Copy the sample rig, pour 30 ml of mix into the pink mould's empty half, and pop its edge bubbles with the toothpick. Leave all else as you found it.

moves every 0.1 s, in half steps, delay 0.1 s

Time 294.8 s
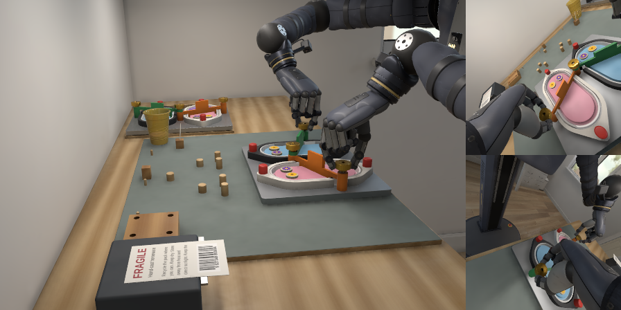C519 R539572508500600500552500415012t514528624i516565625m506545562r490543556l478541551e561513595 L547572440501600499600499491012t516471624i515434625m506455563r490457556l478458551e600545366

R499500498500586500500 L499500498503588500500e534442457
R500500500500580500500 L499500498503580500500
R500500500500578500500 L499500498503578500500
R500500500500576500500e516508513 L500500500503576500500
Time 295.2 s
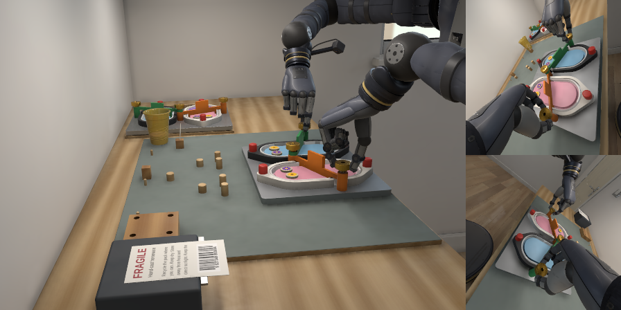C519 R539572508500600501489501401012t514528624i515565625m506545562r490543556l478541551e569509604 L547572440500600499573499431012t516471624i515434625m506455563r490457556l478458551e607534357

R500500500500576500500 L500500500500576500500
R498500501500578500500 L498500501500580500500
R497500500500582500500 L498500501502582499500
R497500500500592500500 L500500500502590499500
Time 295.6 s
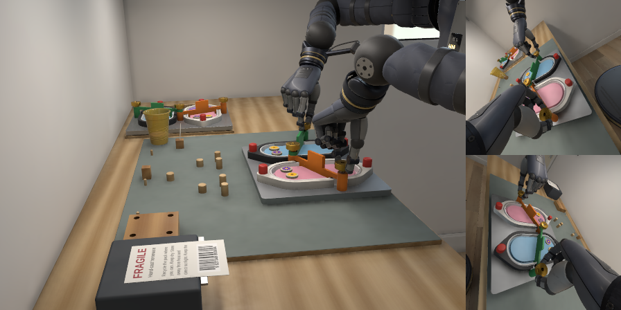C519 R539572508500600501438501422012t513528624i515565625m506545562r490543556l478541551e570511605 L547572440500600499524499403012t516471624i515434625m506455563r490457556l478458551e603533359

R497500500500602500500 L500502500500600500500
R498500501498598501500e439526426 L498500501500596500500
R498500501501580502500t503512497 L500500503500578500500t499488497e440490541
R500500500503550500500 L501500502500552500500
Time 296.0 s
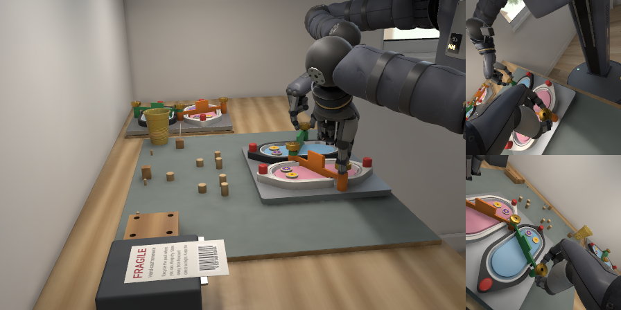C519 R539572508500600499402500480012t514528624i515565625m506545562r490543556l478541551e561518595 L547572440500600500457500410012t516471624i515434625m506455563r490457556l478458551e590536367

R500498500503522500500
hold
hold
R500500500502496499500t502509498i501492498 L500500503500496500500t499491498i502508498
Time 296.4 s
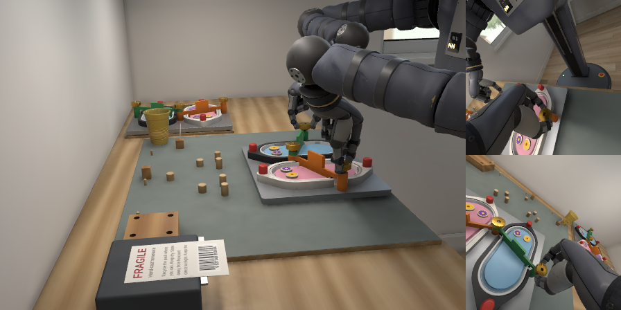C519 R539572508499600500400500503012t515528624i515565625m506545562r490543556l478541551e556519588 L547572440500600500437500422012t515471624i515434625m506455563r490457556l478458551e585534370

R498500501500490500500t500503499i500497499 L500500503500490500500t500497499i501503499
R498500501500476500500t500499500i500501500 L501500502500476500500t500501500i500499500
R500500500500458500500t500498500i500502500 L501502502500458500500t500502500i499497500
R500500500499428498500t499497500i500504500 L500502500500428500500t500502500i499496500
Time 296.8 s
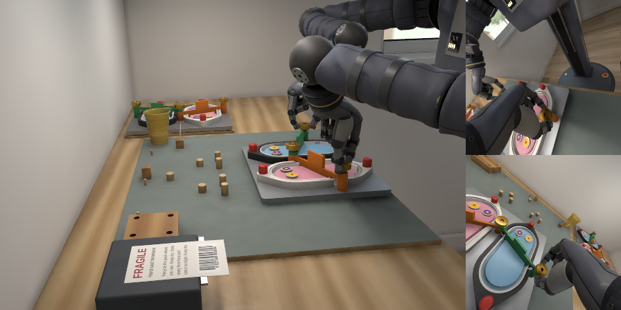C519 R539572508500600500400500494014t515527624i515566625m506545562r490543556l478541551e558519590 L547572440500600500445500417014t515473625i516434625m506455563r490457556l478458551e586534369

R501500502499404498500 L500500500500404500500e569486448
R503500503500402500500e553456558 L502498499500402500500t501501500i500499500
R503498500500410500500 L502498499500410500500i500501500
R500498500499418498500m500499505r500499502l501498502 L499500498501418502500t500502500i500501500m500501503r500502502l500501502
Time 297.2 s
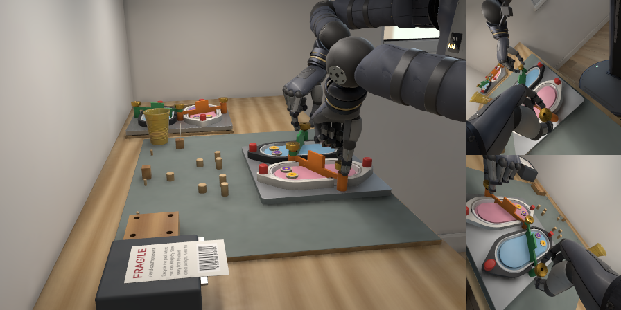C519 R539572508500600501422501437018t514524624i515570625m506545562r490543556l478541551e568513603 L547572440501600499503499400018t515475625i515430625m506455563r490457556l478458551e599532360

R497500500497424500500t501500500m500499506r500498506l500498505 L498500501501424502500i500500501m500500506r500501503l500501503
R498500501497426500500m500500507r500499504l500499504 L501500502500426500500m500500506r500502507l501502506e527520495
R498500501500426500500m500500503r500499503l500499503 L501500502500426500500i500499500m500500503l500501504e520550511
R499500498500424500500m500500502r500498504l500500502 L499500498500424500500m500500502l500500502e511564522
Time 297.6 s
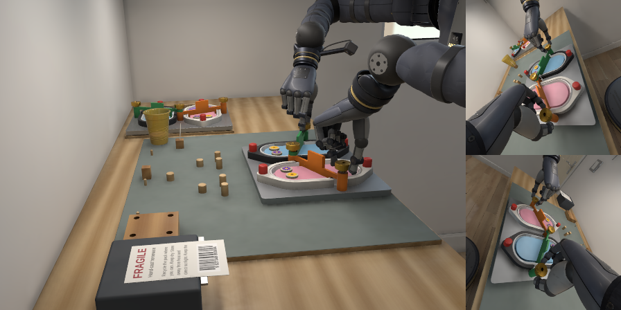C519 R539572508500600501469501405018t515524624i515570625m506544568r490541560l478540555e570508605 L547572440500600500557500418019t515477625i515430626m506456568r490459559l478460554e607532356

R500498497497422500500m500500502e476536476 L497500497500422500500m500500502r500500502l500500502
R503500500499414498500t500505500i500496500m500500505r500500504l501500504 L499502498500414500500t500494500i500505500m500501505r500500503l501501504
R503502503500400500500 L498500501497400500500i500504500r500500503l501501503
R500500500500400500500i500496500 L498500501497402500500t500494500i500505500
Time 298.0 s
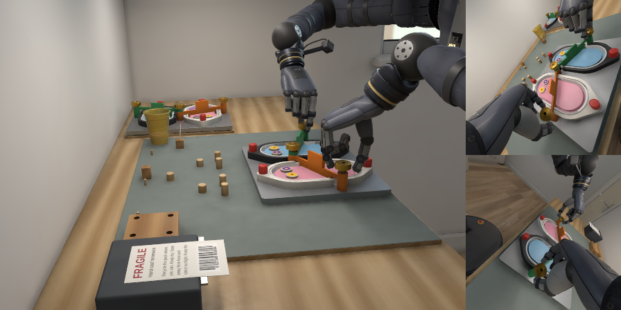C519 R539572508500600500527500404017t515525624i515569625m506544572r490539564l478539558e565513600 L547572440500600501593500464018t515476625i515431625m506456571r490460564l478461558e607544362

R500500497500420500500t500501500i500498500 L499500498498420501500t500498499i500502499
R500500497500458500500t500506499i501494499m500500499r500500499l500500499 L502500499500458500500t501493498i501506498m500500499r500500499l500500499
R502498499500508500500t500511497i501490497m500500497r500500497l500500497 L501500502499508498500t501488496i501510497m500500497r500500497l501500497
R501500502501552502500t500507498i501495498l501500497e527490537 L500500500497552500500t501486496i501511497
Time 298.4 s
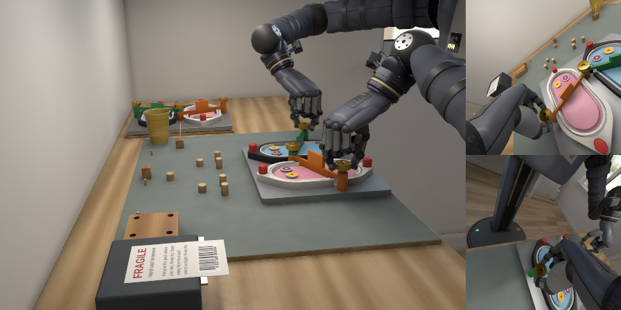C519 R539572508500600500574500433013t515527625i515566625m506544574r490540566l479539560e556516589 L547572440499600501598500518013t515473624i515434625m506457574r490460566l478461559e597554373

R501500502501586502500t500505499i500497499m500500497r500500497 L500500500497586500500t501491498i501507499m500500497r500500497l501499497
R500498500500600500500t502505499m500500497r500500497l501500498 L500500500500600500500t500493498i501505499m500500497r500500497l501499497
R500500500499596498500t502506499i500495499m500500497l500500498e549478553 L500498500502596499500t500492498i501507498m500500497
R500500500500588500500t503508498i501493498m500500497r500500497l500500498 L500500500502588499500t500490498i501509498m500500497r500500497l500500498e520440462
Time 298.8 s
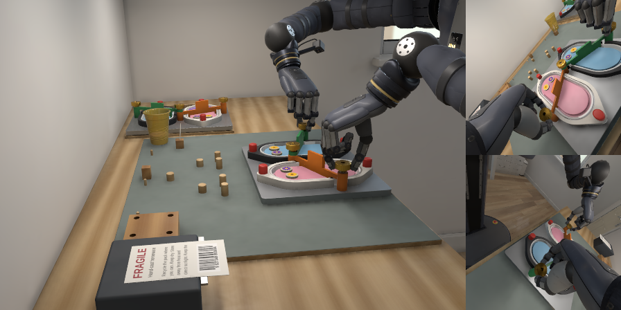C519 R539572508500600501529501404013t514527624i515566625m507544570r490540562l479539556e564514599 L547572440500600499594500465012t516472624i515434625m507457570r490460562l479460555e606545362

R500500500501582502500t503509498i501492498m500500497r500500497l500500498 L501500502503582500500t500489497i502511497m500500497l500500498e502436472
R503500500498578501500t502507499i501494499m500500497l500501498e523506517 L500498500503578500500t500487497i502511497m500500497r500499497l500500498
R503500500497578500500m500500497r500501498l500501498 L500500500500578500500t500491498i501508498m500500497l500499498
R503500500500580500500t503508498i501493499 L501500502500580500500t500495499i500504499m500499498
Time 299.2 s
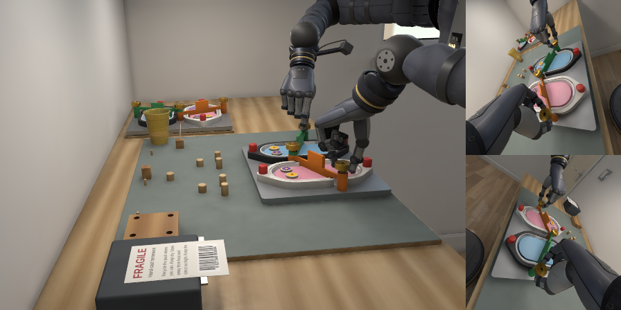C519 R539572508500600501468501405012t515528624i515565625m507544566r491540559l479540553e571511605 L547572440500600500556500417011t515472624i515434625m507457566r490460559l479460553e607533357

R502500499502582499500t503509498i501491498m500501498l500501499 L500500500500582500500t500494499i501505499r500498499l500499500
R499500498500586500500t503510497i501489497r499501499l500501499 L500500500500586500500t500494499i501504500m500499500r500498500
R499500498500596500500m500501499 L500500500500596500500i501505499m500500501e433506539
R500500500500602500500t504513497i502487497l500501499 L501500502500602500500t500493498i501507498
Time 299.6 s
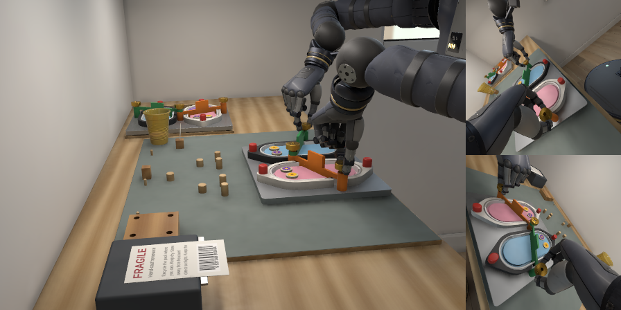C519 R539572508500600500420500440012t514528624i515566625m507545563r490541557l478541552e569515603 L547572440500600499499499400013t516472624i515434625m507456564r490458557l478459552e598535361

R500500500501588502500i502488497r500501499e439526423 L500500500500586500500t500491498i501508498m500499500
R500500500503564500500 L502500499499562498500t500489497i501508498m500499499r499500499l500499499
R502498499503534500500 L503500500499534498500t499488497i501509498
Lt499490497i501508498m500500499
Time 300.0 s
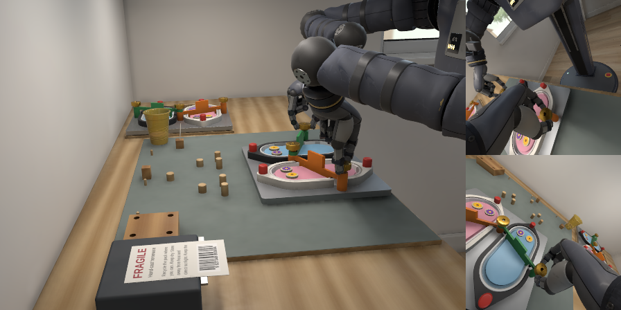C519 R539572508500600499400500498012t515528624i515565625m507545563r490542556l478542551e558521590 L547572440500600500441500419013t516472624i515435625m507455564r490457557l478459552e586535370

Lt499494498i501505499
Lt499492498i501506499
Rt503510498i501492498r500501500 Lt500494499i501504499
R500500500502496499500t501503499i500497499r500501500 L500500500500496500500t500498500i500501500
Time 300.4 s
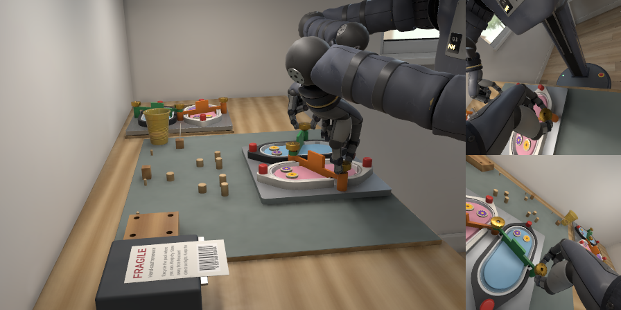C519 R539572508499600500400499503012t515528624i515565625m507545563r490542556l478542551e557522588 L547572440500600500437500422013t516473624i515435625m507455563r489457557l478458551e585536371

R500500500502488499500t500499500i500501500r500499500 L502498499500488500500t500501500i500499500
R500500500502474499500t500498500i500502500r500499500 L502500499500472500500t500502500i500498500
R500500500500454500500t500497500i500503500 L500500500500454500500t500503500i500497500
R500500500500426500500t500497500i500503500 L500500500498426501500
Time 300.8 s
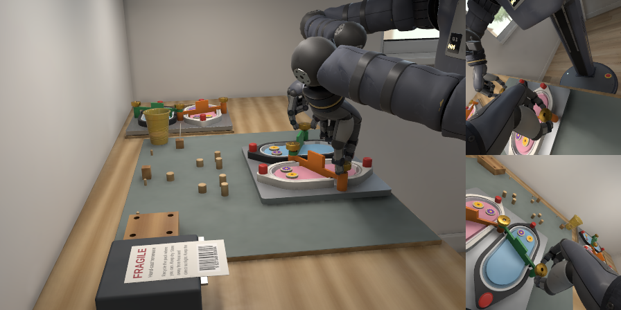C519 R539572508500600500401500489015t515526624i515567625m507545563r490542556l478542551e558521591 L547572440501600500449500414016t516475624i515433625m507455563r489457557l478458551e587536369

R501500502500404500500e560464570 L500500500498404501500m500500502r500501501l500501501e570488450
R503500503500402500500m500499503r500499502l500499501e551452556 L500498500501402502500i500499500m500501505r500501504l500500503
R501500502499410498500m500499505r500498503 L500498500501412502500i500499500m500502507l500501504
R500500500499418498500m500499507r500499506l501498505 L500500500501418502500m500501507l501502506
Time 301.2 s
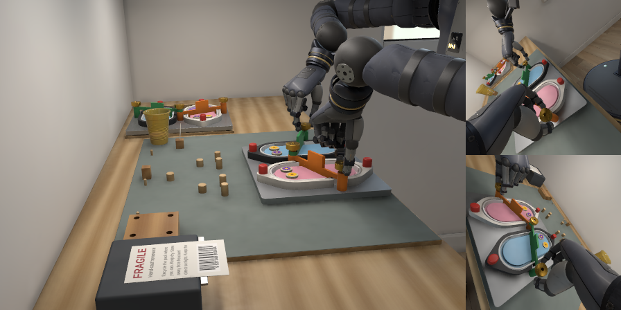C519 R539572508500600501429501430019t515523624i515570625m507544565r490541557l478541552e569514603 L547572440500600499513499401018t515476625i515431625m507456567r490459559l478458553e599534360

R497500500499422498500m500500506r500500504l501499503 L500500500501422502500m499500505r501502504l501502503
R497500500500426500500m500500505r500500503 L500500500500426500500l501500502e527524498
R497498500498426501500m500499503r500500502l501498503 L501500502502426499500m500500502r500501503l500500502e520556514
R500498500498422501500m499500502r500500502e479514481 L500502500500422500500m500500502r500500502e510564523
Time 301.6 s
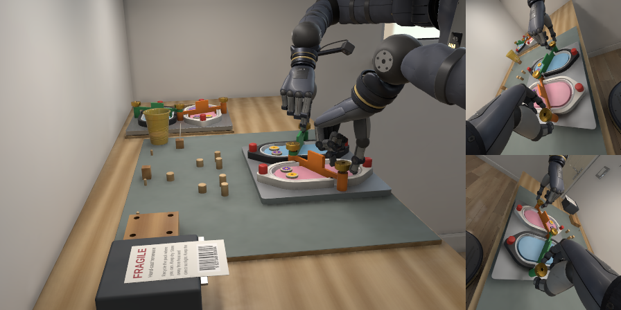C519 R539572508500600501478501403019t515523624i515570625m507544572r490540562l479540555e570509605 L547572440500600500564500423019t515477625i515430625m506457573r490460563l478460557e607534357

R502500499499420498500t501501500i500499500m499500502r500500504l500500504e474538473 L499500498500418500500t500499500r500499502l500501502
R503502500499410498500t501506500i500495500 L497500500500410500500t500494500i500505500
R501502502500398500500m500500501 L497500500499400498500
R500498500500404500500t500505500i500495500 L500500500497406500500t500495500i500505500
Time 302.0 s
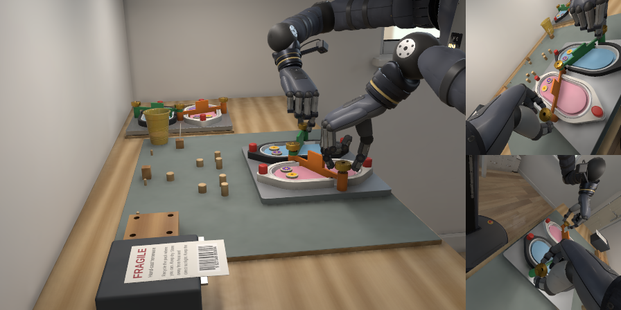C519 R539572508500600500540500408015t515526625i515568626m506543574r490540566l479539559e565515599 L547572440500600501597500477015t515474625i515432625m506457574r490460566l478461560e606546363

R499498498500424500500t499503499i500497499 L500500500498424501500t500497499i500502499
R500500497500468500500t499508498i501493498m500500498r500500498l500500499 L500500500498466501500t501493498i501507498m500500498r500500499l501500499
R502500499500518500500t500512496i501489496m500500497r500500497l501500497e508492512 L500500500497516500500t501488496i501511497m500500497r500500497l501500497
R501500502501562502500t500509498i501493498m500500497 L502500499497562497500t502486496m500500497
